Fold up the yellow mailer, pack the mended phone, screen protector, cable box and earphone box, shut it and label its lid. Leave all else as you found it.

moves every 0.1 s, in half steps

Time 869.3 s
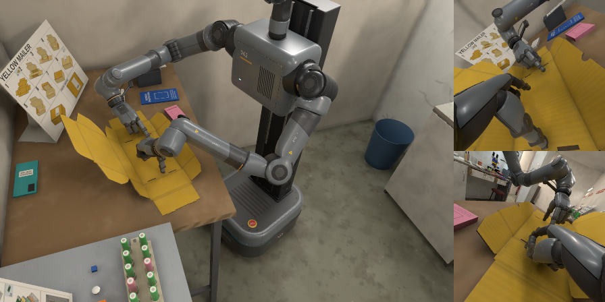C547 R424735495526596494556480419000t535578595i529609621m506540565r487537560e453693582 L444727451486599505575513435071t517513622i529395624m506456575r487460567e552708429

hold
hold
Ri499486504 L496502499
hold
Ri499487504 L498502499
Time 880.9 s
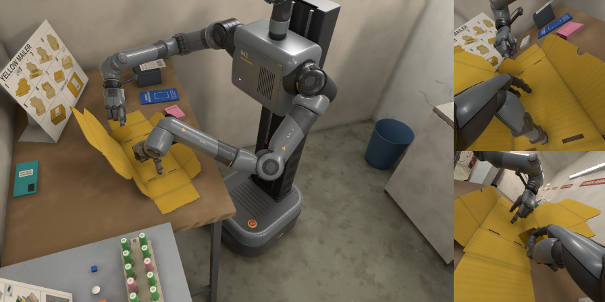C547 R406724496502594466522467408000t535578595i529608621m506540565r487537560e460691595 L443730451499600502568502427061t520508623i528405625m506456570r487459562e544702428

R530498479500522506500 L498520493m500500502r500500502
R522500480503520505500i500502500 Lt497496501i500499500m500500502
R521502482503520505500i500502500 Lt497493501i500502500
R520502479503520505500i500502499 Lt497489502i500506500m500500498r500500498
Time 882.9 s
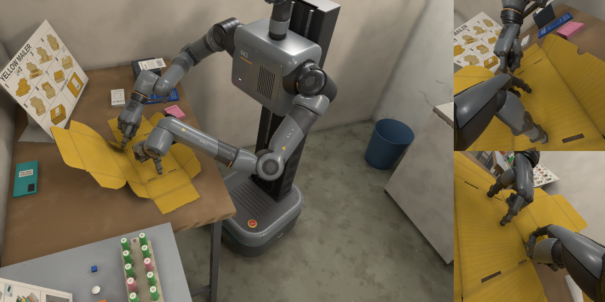C547 R418727481473595483472476407000t535578595i529608621m506540565r487537560e470703593 L443730451499600501569502427060t520507623i528405625m506456571r487459563e544702428

Ri500499500 Lt497493501m500500499r500501500
Ri500501500 Lt497494501i500502501m500500499r500500499
Lt497495501i500501501
R496502501499498497500 Lm500500501r500500501
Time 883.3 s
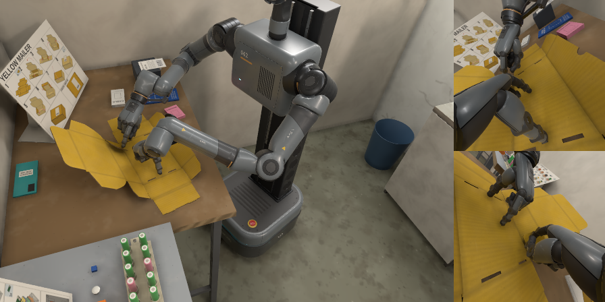C547 R418727481473595483472475407000t535578595i529608621m506540565r487537560e470703593 L443730451499600501569502427060t520507623i528405626m506456570r487459562e544702428

R494498513497486495500 Li500501500m500500502
R491494527496474494500 Lt497491501i500505500m500500501r500500501
R488492528493472496500 Lt497489502i499507501m500500497r500500497
R486494523493476496500 Lt497490502
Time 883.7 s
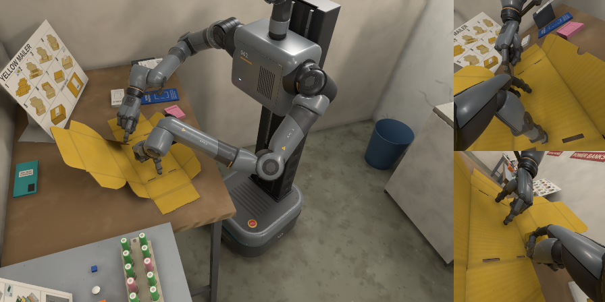C547 R417725486480595475487472405000t535578595i529609621m506540565r487537560e468694600 L443730451499600501569502427060t519507623i528405625m506456569r487459562e544702428

R485496520496478494500 Lt498492501i500504500m500500497
R483498520497480495500i500501500 Li500504500m500500498r500499498
R480498527497486495500 Lt498491501i500505500
R480496533499492497500 Lt498492501i500504501
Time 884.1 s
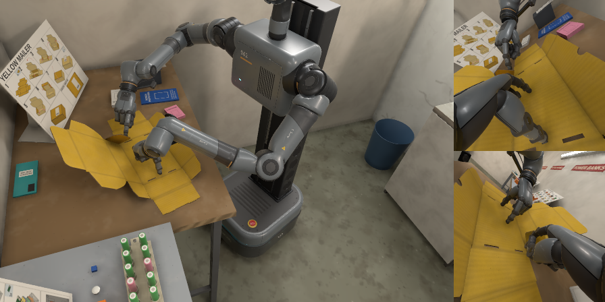C547 R414724492486594470499470405000t535578595i530610621m506540565r487537560e465685604 L443730451499600501569501427060t520507623i528405625m506456567r487458559e544702428

R478500535 Lt497493501i500503501
R473504531 Lt497494501i500502501m500500501r500500501
R468508525501500498500 Lt497495501i500501500m500500503r500501502
R469510528501498498500 Lt497496501r500501503
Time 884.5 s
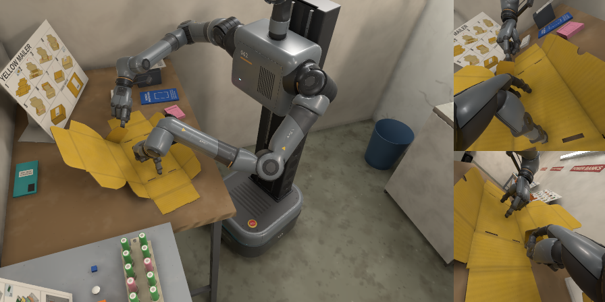C547 R409724498486594470500470405000t535578595i530610621m506540565r487537560e467683607 L443730451499600501569502427060t520507623i528405625m506456568r487459560e544702428

R472514552500492500500 Lm500500503r500501503
R479514580502488501500 Li500500501m500500503r500500503
R495502589502484501500
R513486587502482501500 Lt497497500i500499500m500500502r500500502
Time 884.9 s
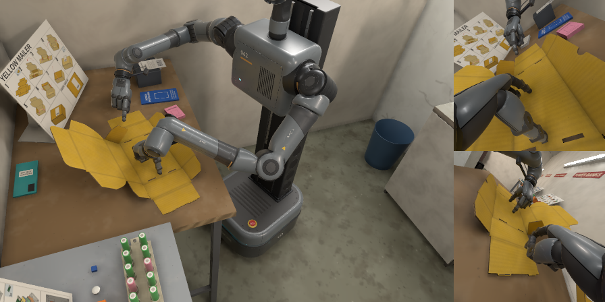C547 R407725516488594469510470405000t535578595i530610621m506540565r487537560e472684611 L443730451499600501569502427059t520507623i528405626m506456572r487459564e544702428

R529472577504482501500 Lt497493501i500503500r500500501
R543468567504482501500 Lt497489501i499507500m500500498r500500498
R560470554502482501500e555488531 Lt497488502m500500497r500500497
R574476538502484501500 Lt498490502i500505501m500500497
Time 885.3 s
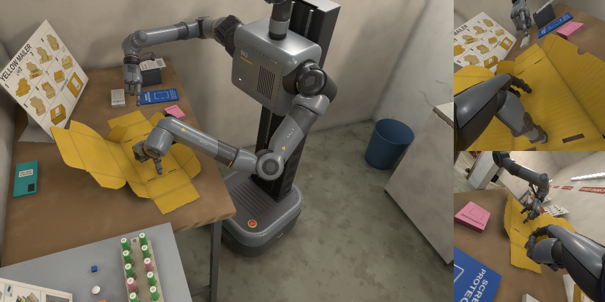C547 R416718529490594468521471407000t535578595i530610621m506540565r487537560e484682617 L443730451499600501569502427060t519507623i528405625m506456571r487459563e544702428

R580480521504484501500 Lt498492502i500504501m500500497r500500497
R582486502504482499500 Lt498494501i500502500r500499498
R574498468503482499500 Lm500500499r500499499
R566508438502482501500e491492501 Lt498493501i500503501
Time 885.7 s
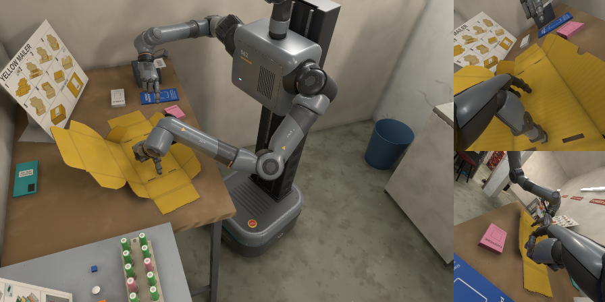C547 R435715528492595469534473410000t535578595i530610621m506540565r487537560e494682621 L443730451499600501569501427060t519507623i528405625m506456568r487459560e544702428

R560514423502482501500e472488497 Lt498494501i500503501
R560518423502482501500e467492493 Lt498495501i500502501m500500501r500500501
R561524428502482501500e463494490 Lt497495501i500502500m500500502
R562530435501482503500e464494488 Lt498493501i500503500m500500501
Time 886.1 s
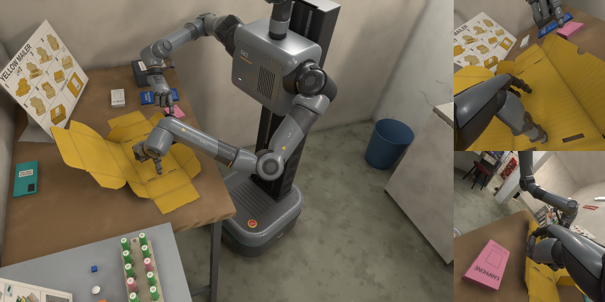C547 R449720512495595470547475415000t535578595i530610621m506540565r487537560e486679620 L443730451499600501569502427059t519506624i528405626m506456569r487458561e544702428

R553544442499484502500e463498485 Lt498492501i500505500m500500499
R536552449499486502500 Li500504501m500500498r500500499
R496524454500490500500 Lt498493501i500503501
R459490459500496500500 Lt498495501i500502501m500500501
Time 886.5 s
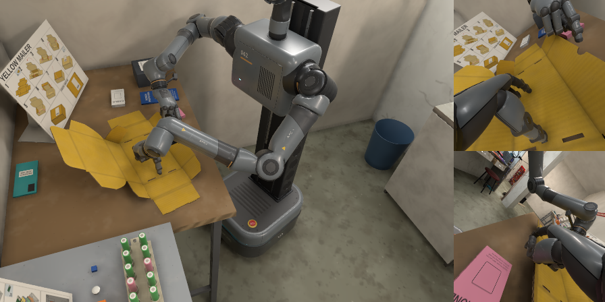C547 R453726501497595470555476420000t535578595i530610621m506540565r487537560e476679615 L443730451499600501569501427059t519506623i528405626m506456568r487458560e544702428

R450480466 Li500501500r500500501
R457482473502504501500 Lm500500502r500501502
R463486477504514501500 Lt498494501i500503500
R467488480506526502500
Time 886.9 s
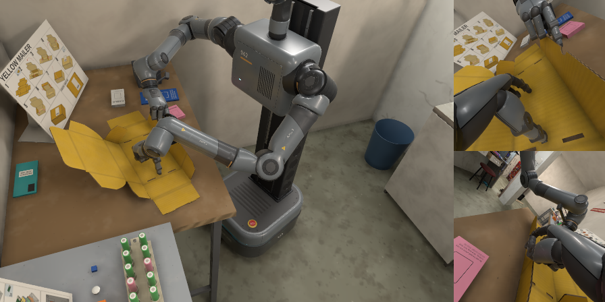C547 R446722497496596471552478418000t535578595i530611620m506540565r487537560e468679610 L443730451499600501569501427059t519506623i528405625m506456570r487459562e544702428

R471492480506530500500 Lt498495501i500502500
R473498480506530500500 Li500501500
R474506478507530498500i500498501 Lt498496500m500500501r500500501
R475512479507530498500
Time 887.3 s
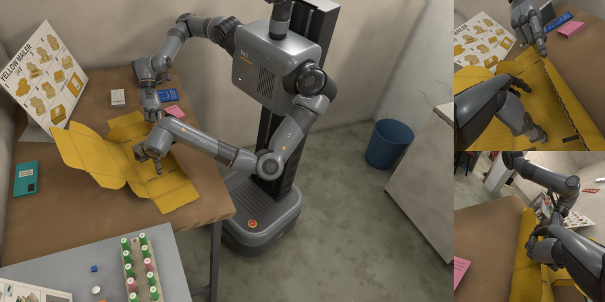C547 R440721493490597478530482406000t535578595i530611620m506540565r487537560e465676609 L443730451499600501569501428059t519506623i528404625m506456570r487459563e544702428

R479518482507528498500 Lt498497500i500500501m500500502r500500502
R482520485505524497500
R485522489504520499500 Lm500500502
R488520492504516499500 Lr500500501
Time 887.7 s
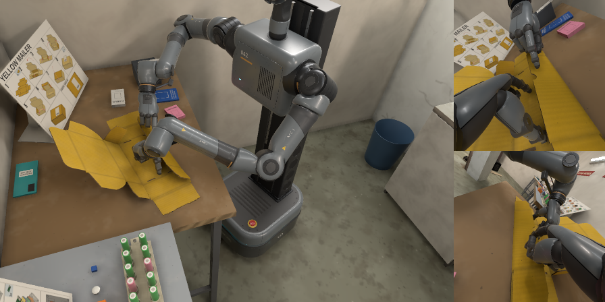C547 R437724490488598482515484402000t535578595i530610621m506540565r487537560e464678607 L443730450499600501569502428059t519506623i528404626m506456572r487459564e544702428

R491514495504510499500 Li500500499
R491512497504506499500i500498500
R492512497 Lt499496501i500501500
R492512497 Lt499496501
R494510498i500497501 Lt499497501
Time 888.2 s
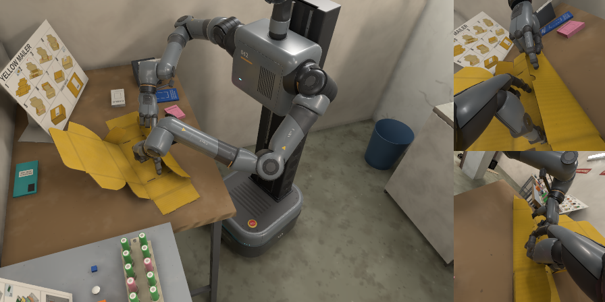C547 R437725490488598482513484402000t535578595i530610620m506540565r487537560e464679607 L443730451499600501569501428060t518506623i528404625m506456573r487460565e544702428

R503498505509504492500i500496501
R513486511513504486500i500496502
R524480517517504482500
R532478524515504482500i500497502 Lt499496501
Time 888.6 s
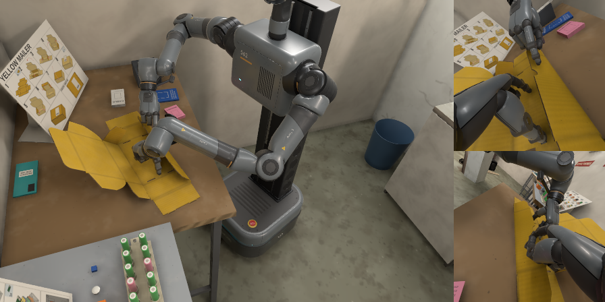C547 R440722492495599487510488401000t535578595i529609621m506540565r487537560e463676607 L443730451499600501569501427060t518507623i528404625m506456573r487460565e544702428

R535486527515504482500i500499501 Lt499495501i500502500
R536494525513502479500 Lm500500499r500500499
R537500523513502479500 Lt499494501i500503500m500500498r500500498
R531504527513500479500 Lt499495501
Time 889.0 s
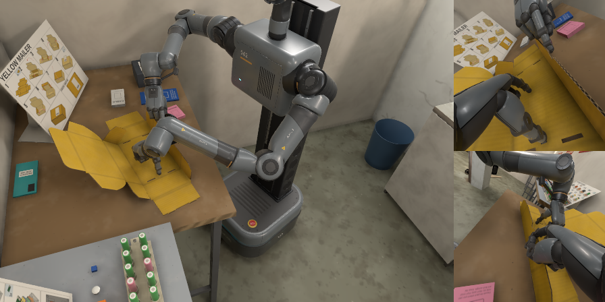C547 R448719498508600496506496400000t535578595i529607622m506540565r487537560e465672610 L443730451499600501569501427060t518506623i528404625m506456572r487459564e544702428

R500504549510500484500i500502499 Li500502501
R466504569508498490500i500503499 Lt499496501i500501501
R453504577507498492500i500502499 Li500501500m500500501r500500501
R448502577507498492500 Lt499495501i500502500
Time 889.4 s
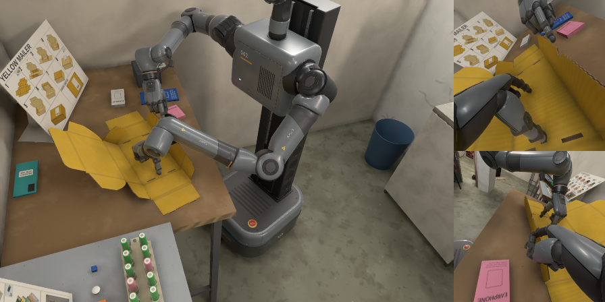C547 R447720510518598503506501400000t535578595i529609621m506540565r487537560e472673614 L443730451499600501569501427060t518506623i528404626m506456571r487460563e544702428

R448502579506498494500 Lt499491501i500506500m500500499r500500499
R448502571506498496500e518498510 Lt499492501i500505501m500500497r500499498
R449498531e489490496 Lt499493501i500504501r500500497
R449494489e457484477 Lt499494501i500503501r500500499
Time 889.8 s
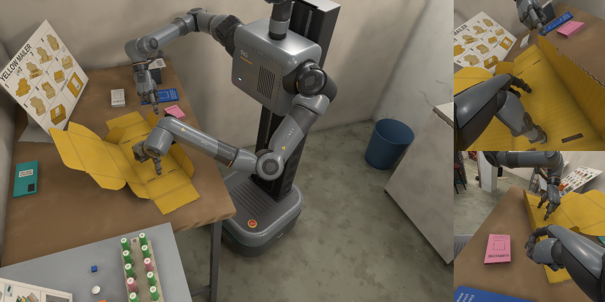C547 R435720526522597506507504400000t535578595i529610621m506540565r487537560e475673616 L443730451499600501569501427060t518506623i528404625m506456569r487459562e544702428

R453490465504498499500 Lt499495501i500502500
R458490456 Lt499496501i500501500m500500501r500500501
R471490450504500499500i500501499 Lm500500502r500500502
R483490446i500502499 Lt499496501m500500503r500500502
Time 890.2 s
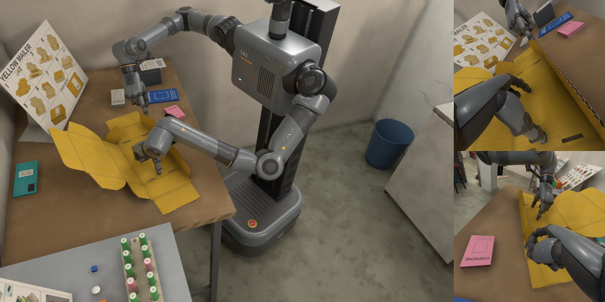C547 R427717517523597509508507401000t535578595i529607622m506540565r487537560e463669609 L443730451499600501569501427060t518507623i528404625m506456570r487459562e544702428

R497492442504500501500i500504499 Lr500500502
R507496443504500501500 Lt499497500m500500502
R519498450i500505498 Lr500500501
R527500457502500501500i500504498 Li500500501m500500501r500500501
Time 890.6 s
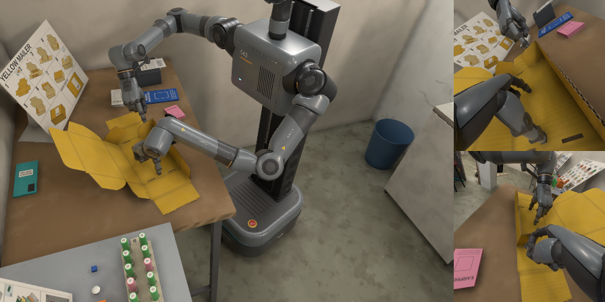C547 R429716506522597512508510401000t535578595i529609621m506540565r487537560e456668602 L443730451499600501569501427060t518507623i528404625m506456572r487459564e544702428

R533502465i500504498 Lm500500501
R534504474502498501500 Lr500500501
R534506486 Lt499496501
R530504491503500499500 Lt499494502i500503500m500500499r500500499
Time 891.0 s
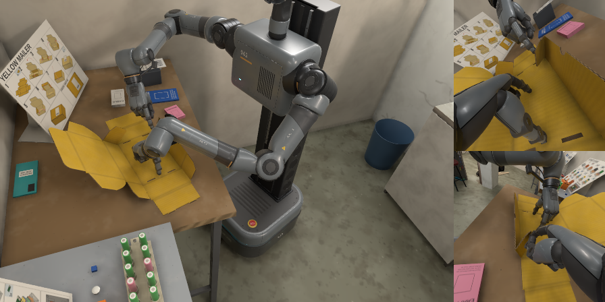C547 R436716501521597514509512401000t535578595i530612620m506540565r487537560e454669600 L443730450499600501569502427060t518506623i528404626m506456573r487459565e544702428

R525504496 Lt499493502i500504500m500500497r500500498
R515504499 Lt499491501i500506500r500500497
R492502499i500499500 Lt499489502i500508501m500500497r500500497
R468498500498500499500 Lm500500497r500500497
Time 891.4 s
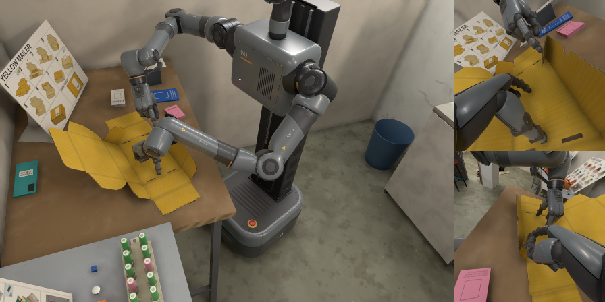C547 R439716501522597514509513401000t535578595i530612620m506540565r487537560e455668601 L443730451499600501569501427059t518506623i528404625m506456570r487459562e544702428

R458498507i500498501 Lt499491502i500506501m500500497r500500497
R454500516498500499500 Lt499492501i500505501m500500497r500499498
R456500523498500499500e504490508 Lm500499498
R462502531498500499500 Lr500499499
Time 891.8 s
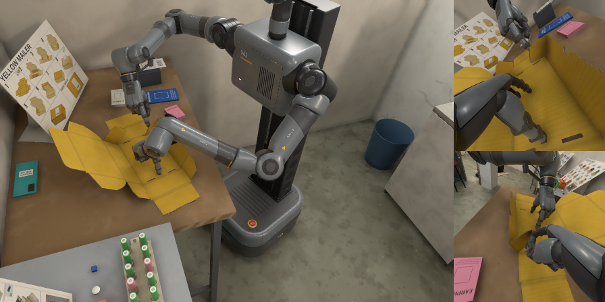C547 R431716504522597513509511401000t535578595i530610620m506540565r487537560e455668601 L443730451499600501569501427060t518506623i528404626m506456566r487458559e544702428

R470502538
R476504547499500502500
R471502560494498504500
R460502567489496507500
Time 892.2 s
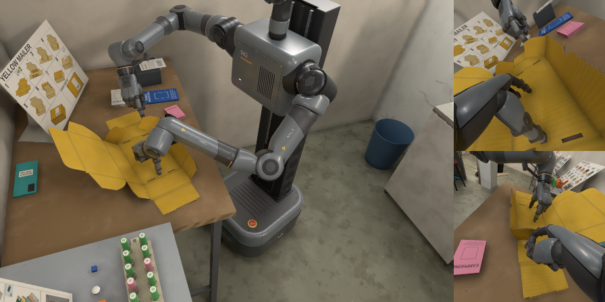C547 R425716515520597510509508401000t535578595i530610620m506540565r487537560e460666607 L443730451499600501569501427060t518506623i528404626m506455566r487458559e544702428

R446504553488494511500 Lt499493501i500504500m500500501r500500501
R433506530488494511500
R425510496488494511500
R429514467489494509500 Lt499494501i500503500m500501501r500501501
